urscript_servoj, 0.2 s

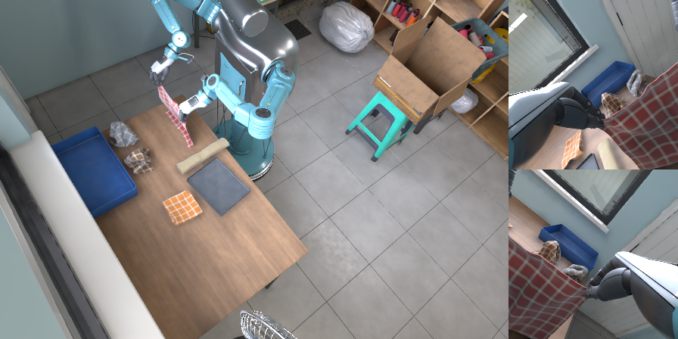R joints 137 37 -126 141 49 -71 119, 453 -130 233, 19 8 -98, 98 -4 19, 0, tips 13 43 125, 17 51 125, 3 50 125. L joints 118 37 -106 136 48 -80 106, 463 91 234, 18 -9 -98, -98 4 -18, 0, tips 17 -41 126, 26 -47 125, 5 -47 125. Torso joints 255. Base. Camera 932 908 1505, -39 -31 -87, -78 61 13
servoj([2.3917, 0.6401, -2.1979, 2.4645, 0.8579, -1.2318, 2.0723]) # right
rq_move(255) # right
set_thumb([0.013, 0.043, 0.125]) # right
set_index([0.017, 0.051, 0.125]) # right
set_middle([0.003, 0.050, 0.125]) # right
servoj([2.0632, 0.6499, -1.8510, 2.3774, 0.8396, -1.3914, 1.8475]) # left
rq_move(255) # left
set_thumb([0.017, -0.041, 0.126]) # left
set_index([0.026, -0.047, 0.125]) # left
set_middle([0.005, -0.047, 0.125]) # left
set_torso([0.255])
set_base([0.000, 0.000, 0.0000])

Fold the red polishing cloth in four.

servoj([2.3249, 0.6343, -2.2134, 2.4241, 0.7715, -1.2320, 2.0767]) # right
set_thumb([0.018, 0.066, 0.116]) # right
set_index([0.019, 0.037, 0.119]) # right
set_middle([0.004, 0.043, 0.122]) # right
servoj([2.0375, 0.6355, -1.8968, 2.3375, 0.7656, -1.3592, 1.8541]) # left
rq_move(254) # left
set_thumb([0.017, -0.067, 0.116]) # left
set_index([0.019, -0.036, 0.119]) # left
set_middle([0.005, -0.040, 0.122]) # left
